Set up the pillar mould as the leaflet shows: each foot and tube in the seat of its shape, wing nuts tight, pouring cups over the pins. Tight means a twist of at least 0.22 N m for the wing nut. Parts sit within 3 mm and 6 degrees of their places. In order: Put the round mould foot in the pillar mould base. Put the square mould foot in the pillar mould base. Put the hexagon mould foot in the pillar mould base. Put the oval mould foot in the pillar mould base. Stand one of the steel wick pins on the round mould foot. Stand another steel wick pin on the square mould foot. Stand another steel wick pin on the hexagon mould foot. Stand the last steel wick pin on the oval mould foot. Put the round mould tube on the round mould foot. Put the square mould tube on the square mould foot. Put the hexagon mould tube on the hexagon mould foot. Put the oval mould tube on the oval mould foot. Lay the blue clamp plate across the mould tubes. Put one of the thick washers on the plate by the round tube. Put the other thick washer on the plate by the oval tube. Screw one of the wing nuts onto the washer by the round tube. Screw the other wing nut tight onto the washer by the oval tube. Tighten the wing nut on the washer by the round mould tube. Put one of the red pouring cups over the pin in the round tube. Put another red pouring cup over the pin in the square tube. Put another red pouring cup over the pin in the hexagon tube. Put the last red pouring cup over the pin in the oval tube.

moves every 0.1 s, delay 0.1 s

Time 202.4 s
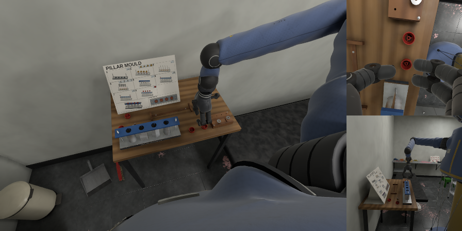C554 R541668369499600500531500405028t500474659i515524660m485524660e642539362 E478553

R549506509500499499500e545511459
R546507508500499499500
R536509506
R525513504500499499500
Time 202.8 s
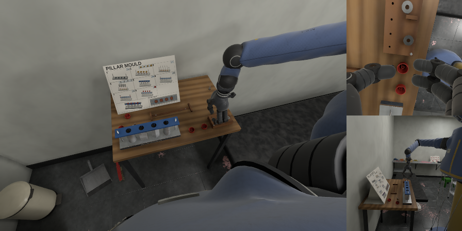C554 R562672373499600500532500405028t500474659i515524660m485524660e658544346 E478553

R512512502e509512490
R503509500e505513495
R500504498e503506496
R499500498e502502498
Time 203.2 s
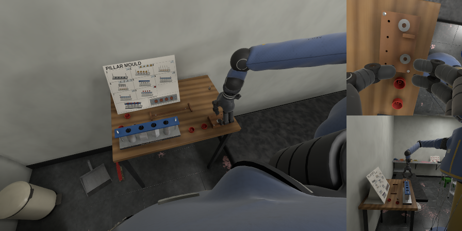C554 R567677374500600499533499406028t500474659i515524660m485524660e660548344 E478553

R499498499501500500500e502500497
Re502502498
hold
hold
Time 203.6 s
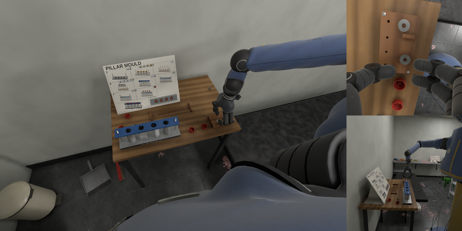C554 R567677374500600500533500406028t500474659i515524660m485524660e660548344 E478553

R499501498
R499504497
R499505498
R499506498
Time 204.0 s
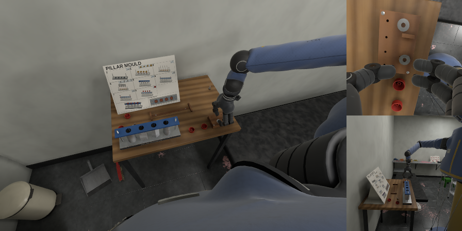C554 R567678374500600500533500406028t500474659i515524660m485524660e660548344 E478553

R499509498
R499511499
R499511499e501509499
R499509499e501510498
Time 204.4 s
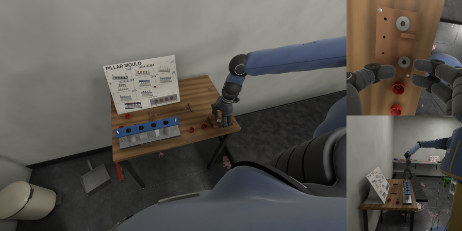C554 R567682374500600500533500406028t500474659i515524660m485524660e659549345 E478553

R500505499
R499501499
hold
R499499498
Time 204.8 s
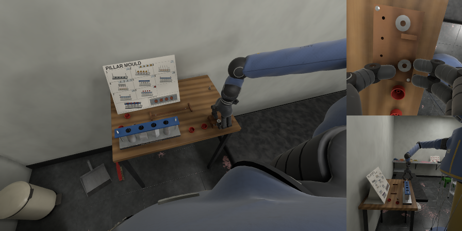C554 R566685374500600500533500406028t500474659i515524660m485524660e658552346 E478553

hold
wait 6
Rt500505500i500496501m500495500
hold
Rt500505500i500495500m500495500
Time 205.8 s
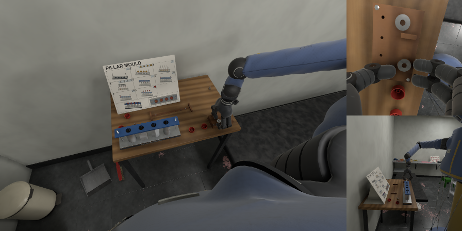C554 R567685373500600500533500406024t500476659i515523660m485522660e658552345 E478553

Rt500503500i500495500m500495500
Rt500503500i500495500m500495500
Rt500503500i500495500m500495500
Rt500503500i500495500m500495500
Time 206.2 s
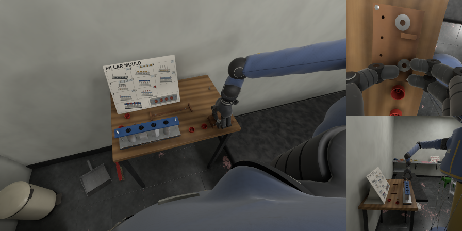C554 R567685373500600500533500406014t500481659i515517660m485516660e658552345 E478553

Rt500499500i500499500m500495500
Rm500495500
Ri500500499m500495500
Rt500502499i500498499m500500499
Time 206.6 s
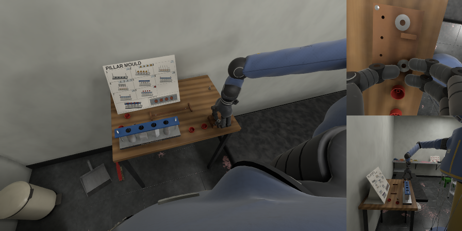C554 R567685373500600500533500406011t500480659i515516661m485510660e658552346 E478553

Rt500505498i500497498m500499498
Ri500496499
hold
Ri500495498m500499500
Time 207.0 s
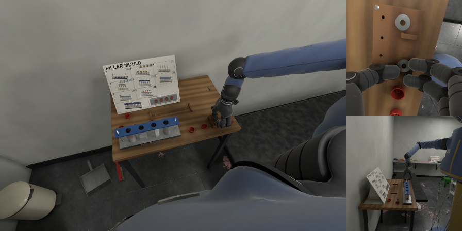C554 R567685373500600500533500406009t500481659i515516661m485509659e658552345 E478553

hold
hold
R499494498
R499487498
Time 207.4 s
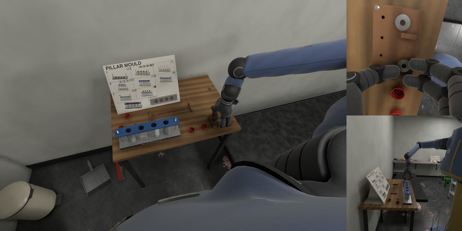C554 R567685373500600500533500406009t500481659i515516661m485508659e659551345 E478553

R498477499
R497468498
R491459496
R483453495e497486503
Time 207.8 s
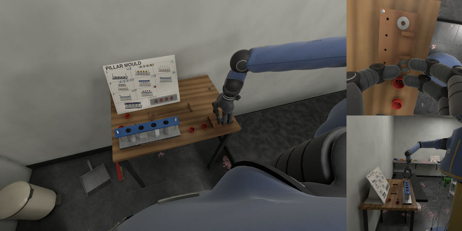C554 R565674373500600500533501406009t500481659i515516661m485508659e660550343 E478553

R472455493499501500500
R462461491
R453472489499501499500
R448482488e459483541
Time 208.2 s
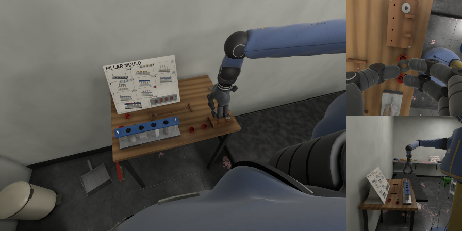C554 R550656370500600500532500405009t500481659i515516661m485508659e651542354 E478553

R445491487500501500500
R445496486500501500500
R445499486
R445499486499501501500e445494534
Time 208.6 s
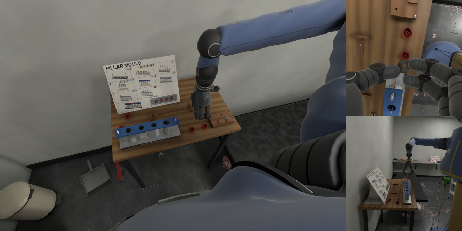C554 R527654365501600500531500405009t500481659i515516661m485508659e627537373 E478553

R445499486
R445499486500501501500
R445499486e443499524
R446499486500501500500e440498521
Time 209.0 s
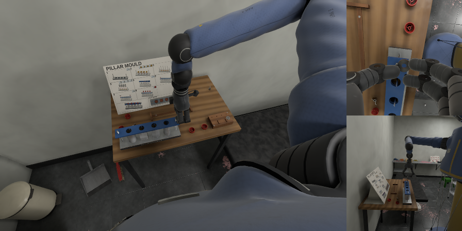C554 R506655360500600500529500404009t500481659i515516661m485508659e607536384 E478553

R446499486500502500500e442500518
R445499486e444501515
R447499487500501501500e444499510
R448499487e441485506
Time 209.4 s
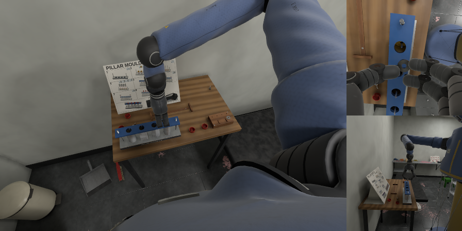C554 R480654355501600500527500404009t500481659i515516661m485508659e571533394 E478553

R448499487500501501500e443483503
R446499486e444494501
R446500486500501501500e448503500
R446499487e447504497
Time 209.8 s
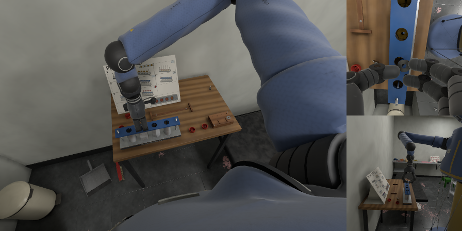C554 R457655350501600500526500403009t500481659i515516661m485508659e545529395 E478553

R446499487500501501500e449502495
R448499487500501501500e448486490
R455499488e453484488
R464498490500501500500e465495491
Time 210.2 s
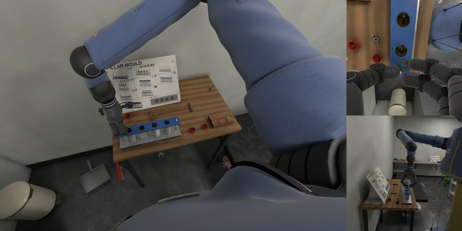C554 R435655345501600500524500403009t500481659i515516661m485508659e521525391 E478553

R476499493e481503496
R486499497
R494499498
R497498498501500501500
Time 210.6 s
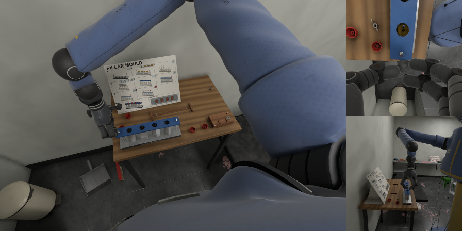C554 R428655344501600499523499403009t500481659i515516661m485508659e515525389 E478553

hold
R499499498
hold
hold
hold
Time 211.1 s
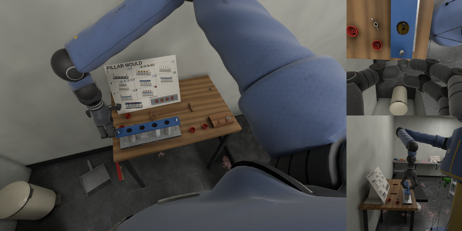C554 R428655344500600500523500403009t500481659i515516661m485508659e514525389 E478553

hold
hold
hold
R500500499
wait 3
R500499499
R501500500
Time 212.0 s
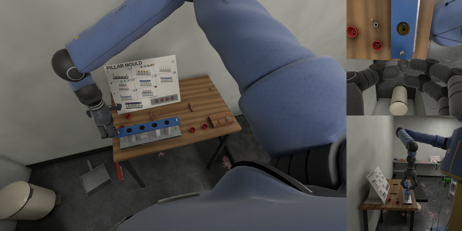C554 R428655344500600500523500403009t500481659i515516661m485508659e515525389 E478553

R503502501
R503503502
R503503502
R503502501
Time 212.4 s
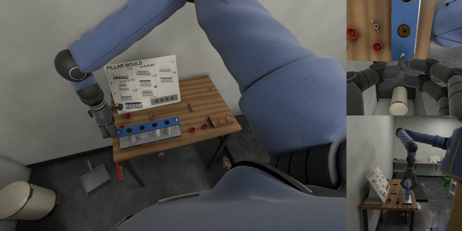C554 R429656345500600500524500403009t500481659i515516661m485508659e516526390 E478553

R502503501
R501504500
R500504499
R499504499
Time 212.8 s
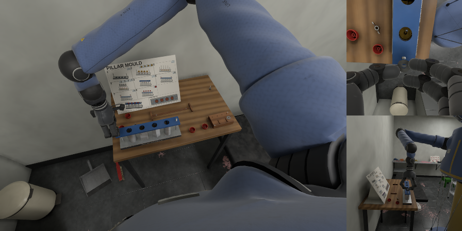C554 R430658346500600500523500403009t500481659i515516661m485508659e517528390 E478553

R499505499
R500505499
R500504499
R500503498
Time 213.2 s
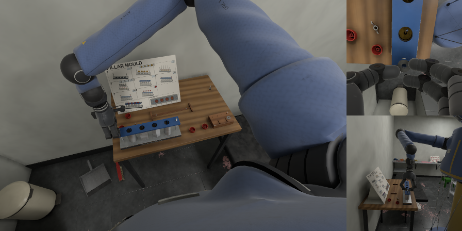C554 R430661346500600500523500403009t500481659i515516661m485508659e516529390 E478553

R499503498
R499502498
R499501499
R500501499
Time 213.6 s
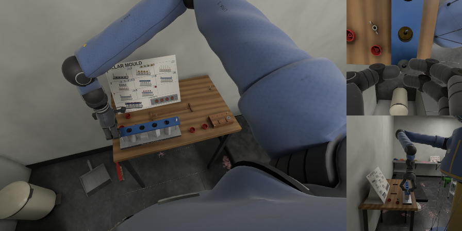C554 R430662346500600500523500403009t500481659i515516661m485508659e516530390 E478553

R500502499
R499502498
R499502498
R499503499
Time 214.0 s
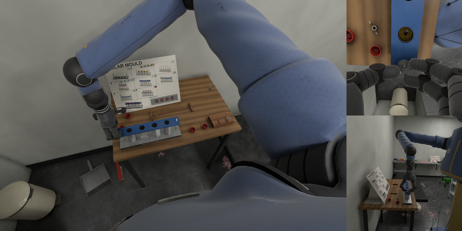C554 R430663346500600500523500403009t500481659i515516661m485508659e516531390 E478553

R499504499
R500504498
R500504498
R499504499
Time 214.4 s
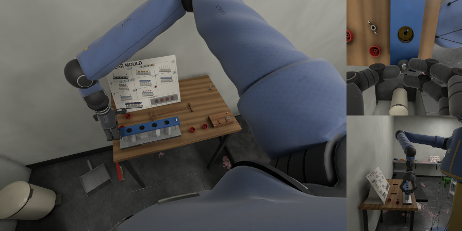C554 R430666346500600500523500403009t500481659i515516661m485508659e516533391 E478553

R499503499
hold
hold
Rt500503499i500494497
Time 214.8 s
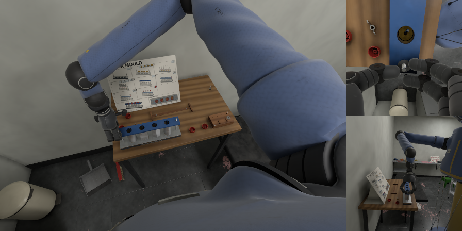C554 R430667346500600500524500403009t500481659i515517661m485508659e515534391 E478553

Rt500501500i500497499
R500498498t500499500i500501500
Rt500498500i500502500m500502500
R499497499t500497499i500504500m500504500
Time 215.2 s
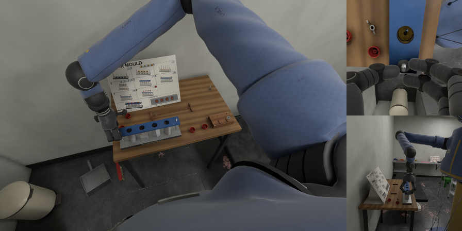C554 R430667346500600500523500403010t500480659i515517661m485509659e515534391 E478553

Rt500492500i500509500m500514501
R500497499t500494500i500507500m500514501e501497500
R500494498t500496500e500495499
R499488498i500501499
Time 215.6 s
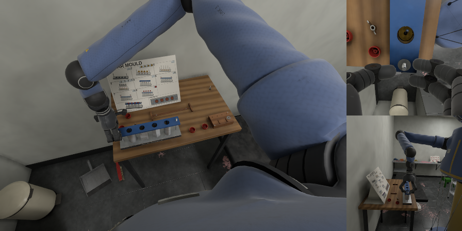C554 R430665346500600500523500403027t500474659i515524661m485522660e515532390 E478553

R501479499500501500500m500502500
R505472501500503500500m500501500
R519473504500510500500
R535480507500518499500t500501500e539488507
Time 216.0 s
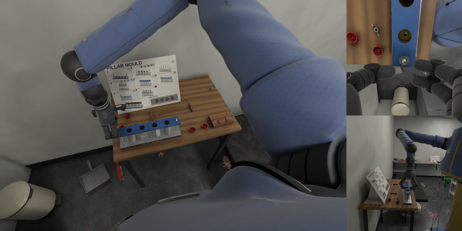C554 R434655347500600500517500401028t500473659i515524660m485524660e522526391 E478553

R546490510499524500500e549497508
R550498512499527500500e554504508
R551503512500527500500e556508507
R552503512500527499500e556507504
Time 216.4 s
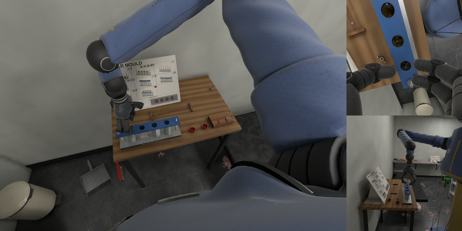C554 R455654352499600500478500402028t500474659i515524660m485524660e544526394 E478553

R552503512500528499500e559507502
R551502511500528499500e561508500
R551502511500527499500e562507497
R552503512500527500500e563507492
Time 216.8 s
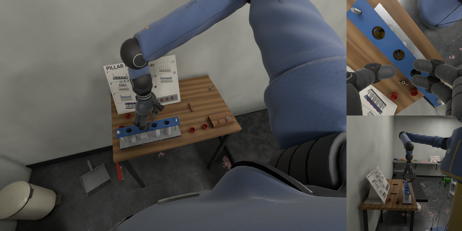C554 R478655357500600500440500420028t500474659i515524660m485524660e570529393 E478553

R552503512500527500500e564507489
R552502511500528499500e562507486
R551502511500528499500e562507483
R552503511500527499500e564508479
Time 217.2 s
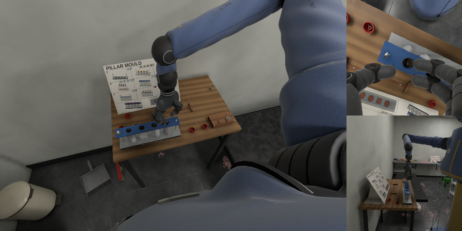C554 R501656362500600500412500452028t500474659i515524660m485524660e597531387 E478553

R552502512500527499500e563508476
R552502512500527499500e561509473
R552502512500527500500e561509468
R551503511500527500500e559510465
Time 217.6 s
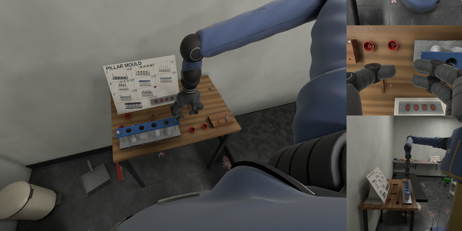C554 R523659368500600499400500491028t500474659i515524660m485524660e623534375 E478553

R552502512500528499500e557511463
R551501512500528499500e554512461
R552502512501528499500e550512459
R552503512501527499500e546512458
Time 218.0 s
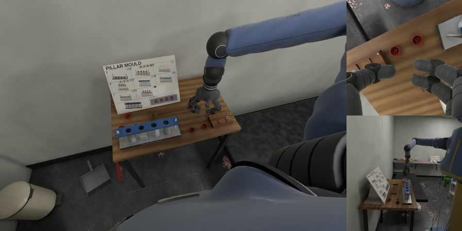C554 R546660373500600499406500533028t500474659i515524660m485524660e646539358 E478553

R552502512500527500500e543512456
R552502511500527500500e542514454
R552503511501528499500e537515456
R550506511500527499500e530514460
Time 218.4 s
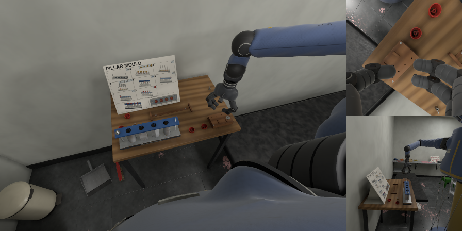C554 R569662378499600500427500568028t500474659i515524660m485524660e663544339 E478553

R544515511500524499500
R537526509501519499500
R523530505501512499500
R511529501501506499500
